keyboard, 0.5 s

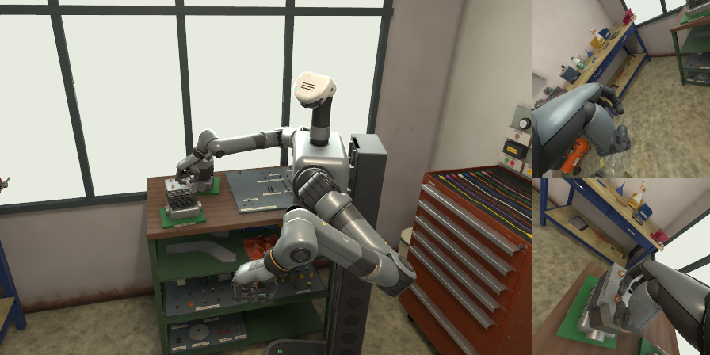R -331 779 1573, 0 100 4, -99 1 -14, 3, tips 17 31 108, 25 57 109, 6 44 65, -13 42 58. L -20 672 739, 0 100 0, 97 0 -25, 10, tips 18 -28 107, 26 -65 109, 6 -44 75, -13 -40 67. Camera 957, 1 43 90, 100 -2 0

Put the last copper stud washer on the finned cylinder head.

R> f6 x3
